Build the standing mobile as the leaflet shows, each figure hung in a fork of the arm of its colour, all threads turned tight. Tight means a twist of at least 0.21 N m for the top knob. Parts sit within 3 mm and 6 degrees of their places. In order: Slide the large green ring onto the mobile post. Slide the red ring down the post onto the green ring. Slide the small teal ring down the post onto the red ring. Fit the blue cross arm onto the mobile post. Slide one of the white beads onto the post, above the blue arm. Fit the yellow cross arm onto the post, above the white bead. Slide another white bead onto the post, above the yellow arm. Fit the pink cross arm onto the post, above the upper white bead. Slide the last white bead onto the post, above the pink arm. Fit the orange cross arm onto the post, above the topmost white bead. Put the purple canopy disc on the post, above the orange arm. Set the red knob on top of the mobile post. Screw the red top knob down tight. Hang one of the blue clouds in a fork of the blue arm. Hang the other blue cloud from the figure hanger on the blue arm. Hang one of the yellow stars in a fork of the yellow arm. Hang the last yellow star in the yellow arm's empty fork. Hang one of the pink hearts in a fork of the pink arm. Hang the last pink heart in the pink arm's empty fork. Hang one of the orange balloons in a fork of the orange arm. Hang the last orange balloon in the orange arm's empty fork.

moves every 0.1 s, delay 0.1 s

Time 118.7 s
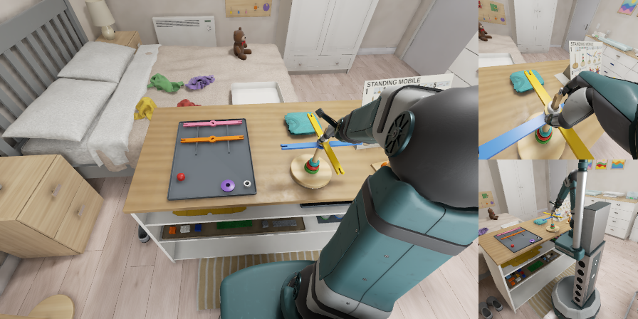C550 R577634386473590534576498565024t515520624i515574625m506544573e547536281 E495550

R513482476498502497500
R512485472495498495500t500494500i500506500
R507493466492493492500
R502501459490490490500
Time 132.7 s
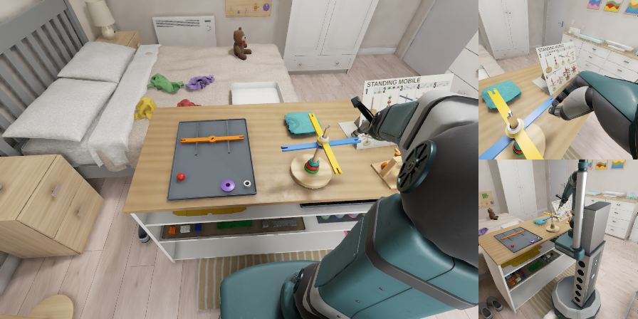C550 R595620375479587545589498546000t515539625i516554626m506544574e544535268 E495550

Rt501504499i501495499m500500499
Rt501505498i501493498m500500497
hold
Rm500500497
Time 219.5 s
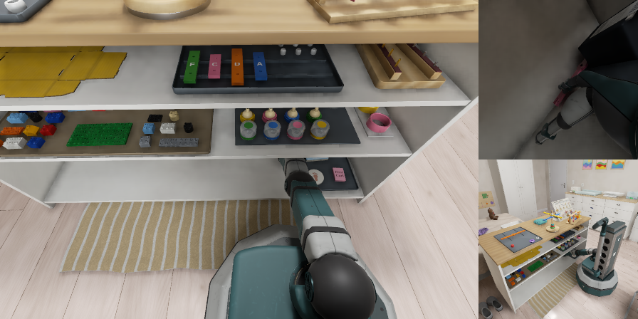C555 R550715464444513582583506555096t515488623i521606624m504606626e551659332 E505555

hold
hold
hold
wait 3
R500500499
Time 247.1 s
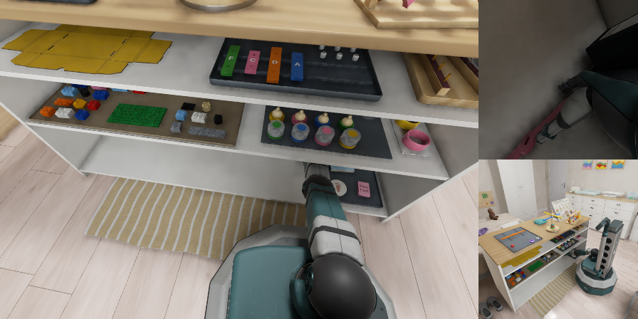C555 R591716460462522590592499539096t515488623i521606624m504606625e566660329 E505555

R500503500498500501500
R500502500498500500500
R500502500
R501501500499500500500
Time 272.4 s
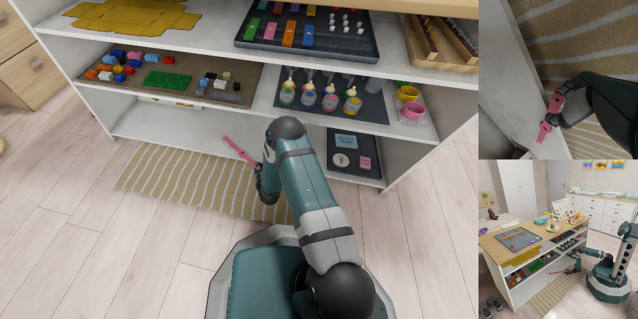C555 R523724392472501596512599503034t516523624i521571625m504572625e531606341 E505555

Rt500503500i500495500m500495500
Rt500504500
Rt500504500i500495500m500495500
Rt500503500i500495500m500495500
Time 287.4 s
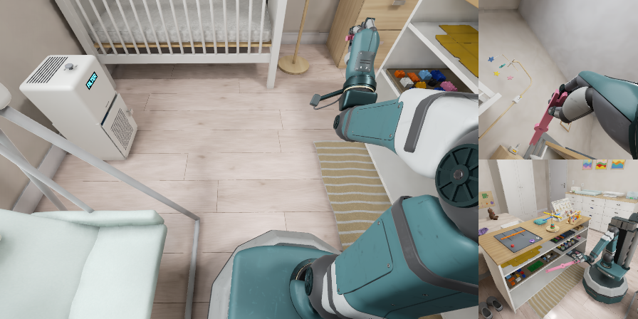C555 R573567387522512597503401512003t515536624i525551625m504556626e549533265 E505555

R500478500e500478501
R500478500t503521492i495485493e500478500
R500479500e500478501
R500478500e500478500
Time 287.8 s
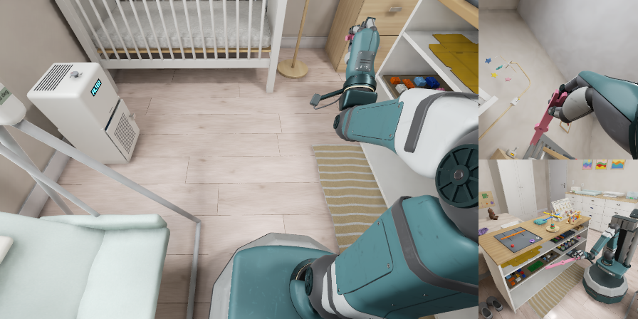C555 R573567387522512597503401512002t515536624i526551625m504555626e549533265 E505555

R500478500t503513495i493490495m501495498e500478500
R500479500t506512496e500478501
R500478500e500478500
R500478500t507512496i496490495e500478500
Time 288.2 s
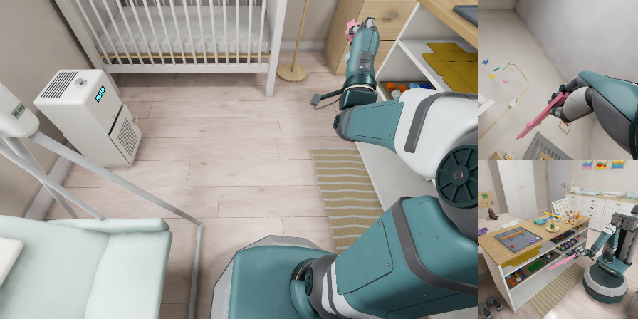C555 R573567387522512597503401512000t513538623i524551625m504554625e549533265 E505555

R500478499e500478500
R500479500e500478501
R500478500e500478501
R500477500e500478501
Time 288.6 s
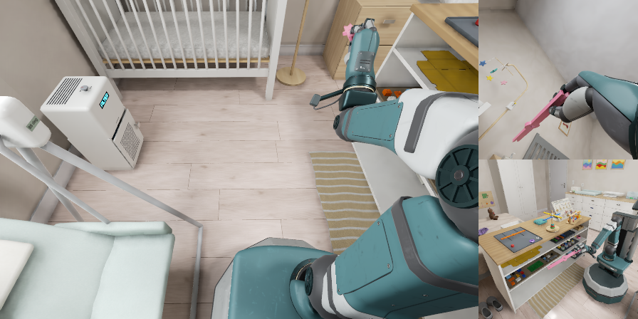C555 R572567387522512597503401512000t515538623i522553626m504552625e549533265 E505555

R500478500m500498499e500477501
R500482500e501478503
R500487500e501481505
R500492500e501488503
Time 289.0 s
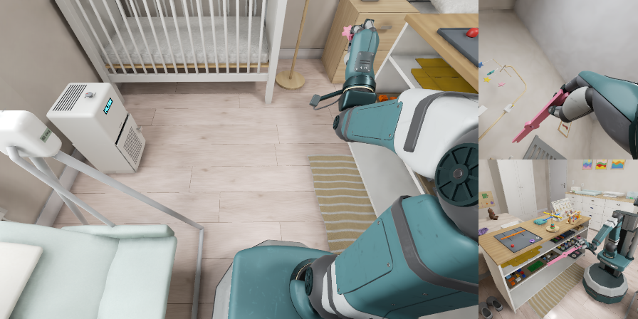C555 R572568387522512597503401512000t516538623i522554626m504552625e549533265 E505555

hold
hold
R500498500501501498500
R500497500502502496500
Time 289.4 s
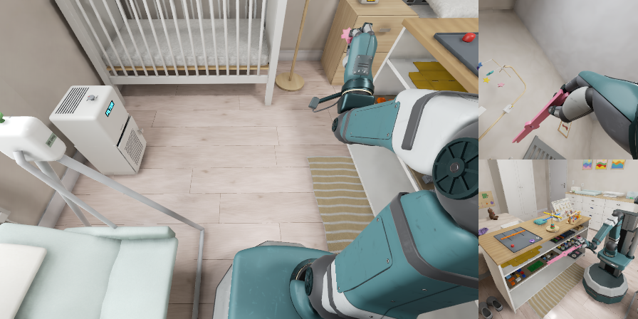C555 R572569387522512597503401512000t516538623i522554626m504552625e549533266 E505555

R500496500503503493500
R499495500503504491500
R499496500503505490500
R499496500503505490500
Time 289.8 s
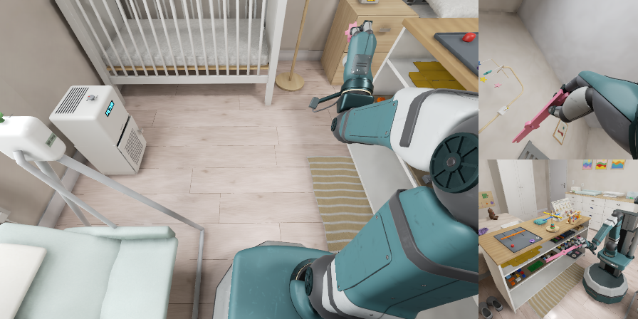C555 R572567387527507596494401509000t516538623i522554626m504552625e549533268 E505555

R499496500503505490500
R499496500503505491500
R500497501503504493500
R500498501502503495500
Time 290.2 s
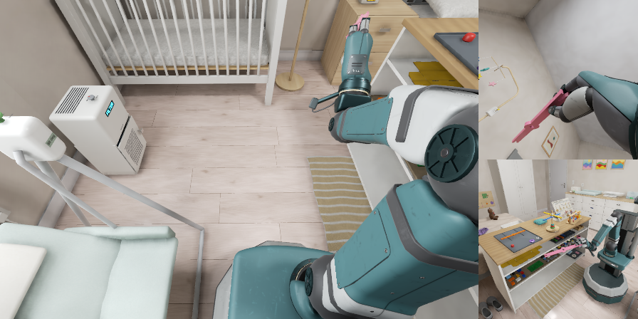C555 R572566387534499594481402506000t516538623i522554626m504552625e550534270 E505555

hold
hold
hold
hold
B505500501
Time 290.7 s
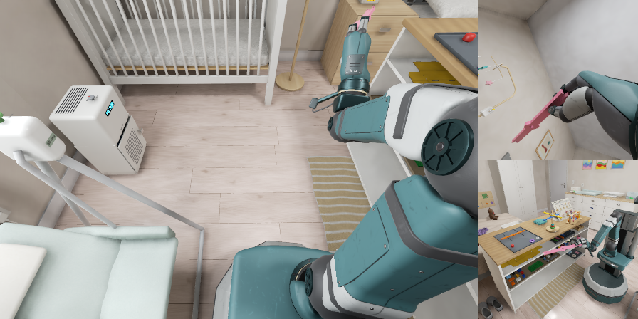C555 R572565387537496593477403505000t516538623i522554626m504552625e550534271 E505555

B514500502
B526500503
B536500503
B545500504
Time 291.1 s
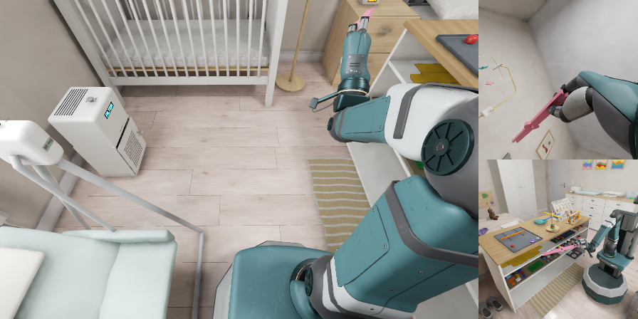C555 R572565387537496593477403505000t516538623i522554626m504552625e550534272 E505555

B553500505
B561501506
B566501507
B570501506
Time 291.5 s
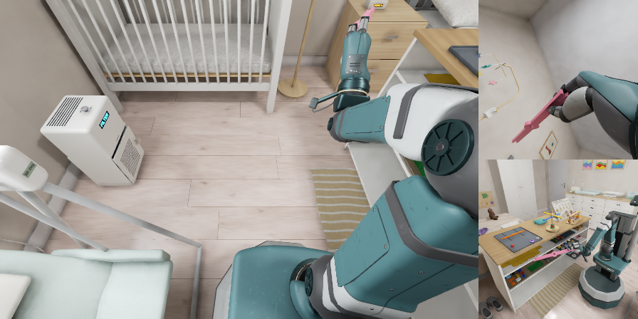C555 R572565387537496593477403505000t516538623i522554626m504552625e550534271 E505555

B572500504
B573500504
B571500505
B568501507
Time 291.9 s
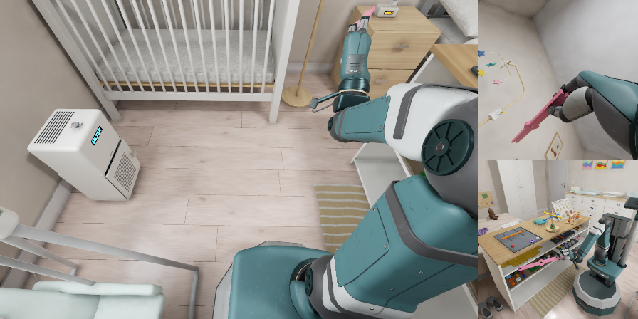C555 R572565387537496593477403505000t516538623i522554626m504552625e550534271 E505555

B564501506
B557500504
B550500502
B542500503
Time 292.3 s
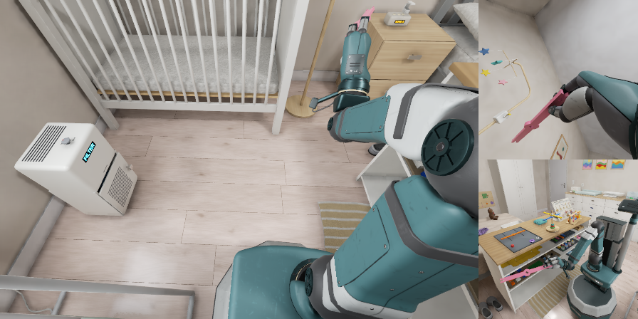C555 R572565387537496593477403505000t516538623i522554626m504552625e550534271 E505555

B532500504
B522500502
B511500501
B503500497
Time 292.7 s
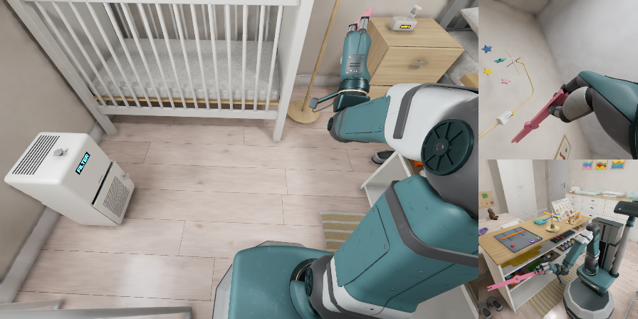C555 R572565387537496593477403505000t516538623i522554626m504552625e550534271 E505555

B500500488
B501500477
B503500465
R501500500 B504500455
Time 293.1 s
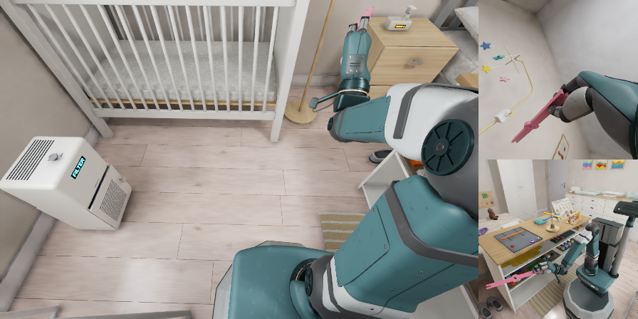C555 R572565387537496593477403505000t516538623i522554626m504552625e550534271 E505555

B504500445
R501500500 B505500437
B505500430
B506500424
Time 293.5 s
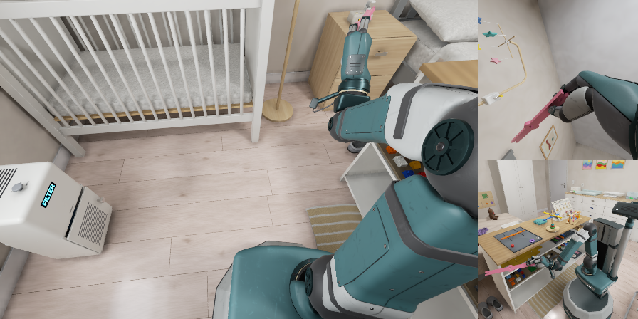C555 R573565387537496593478403505000t516538623i522554626m504552625e550534272 E505555

B506500419
R501500499 B507500416
B507500415
B507500415
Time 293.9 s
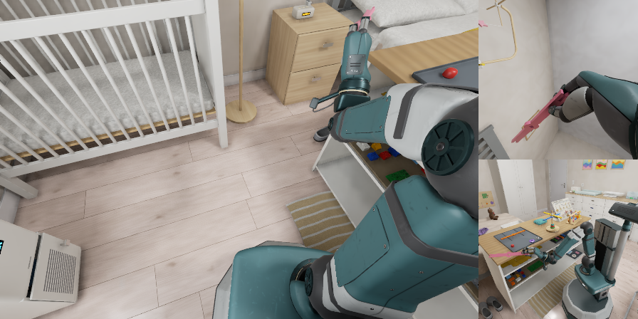C555 R573565387537496593478403505000t516538623i522554626m504552625e550534271 E505555

B507500417
Rt504512496i498486494m500499499 B507500419
B506500425
R500499500 B505500431
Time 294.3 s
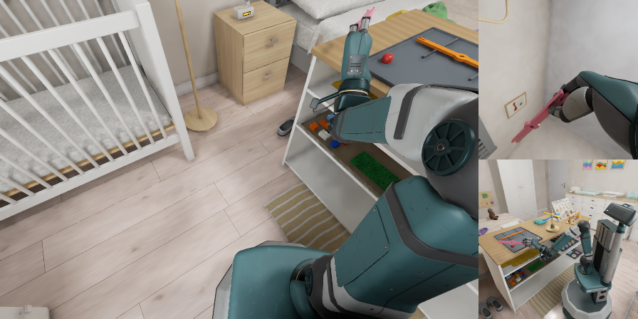C555 R573565387537496593478403505000t516538623i522554626m504552625e550534271 E505555

B505500438
B505500447
R500500500 B504500457
B502500467
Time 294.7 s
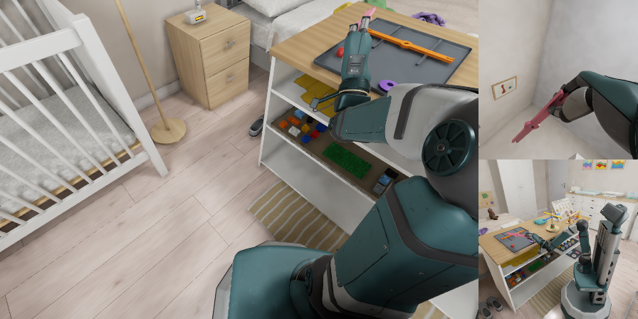C555 R573565387537496593478403505000t516537623i522554626m504552624e550534271 E505555

R499500500 B501500478
B501500490
R499500500
hold
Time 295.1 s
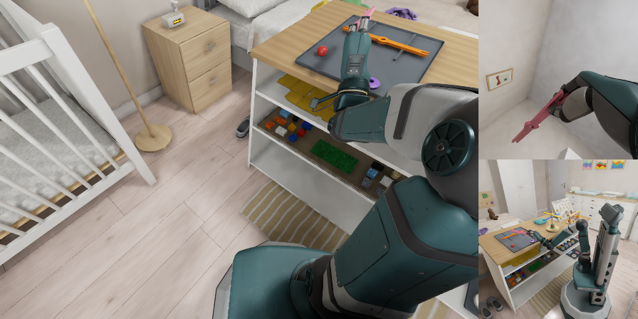C555 R572565387537496593477403505000t516537623i522554626m504552624e550534271 E505555

hold
hold
E499500
E485492
E458478
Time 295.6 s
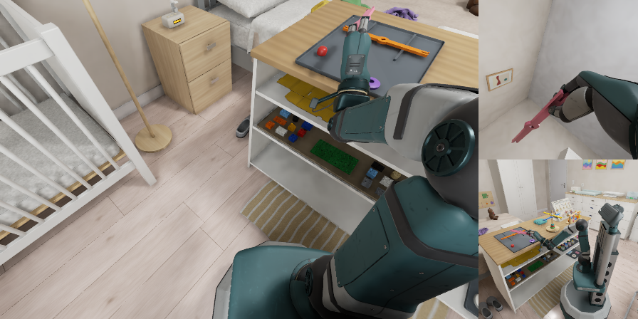C555 R572565387537496593477403505000t516537623i522554626m504552624e550534271 E505555

E424459
E398445
E388439
E398445
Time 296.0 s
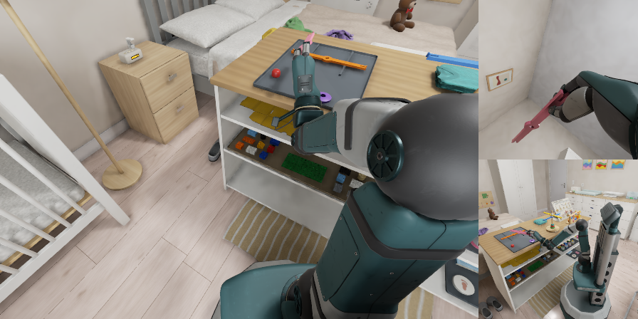C548 R534567398514496599477403499000t516537623i522554626m504552624e539536280 E491548

E428461
hold
hold
hold
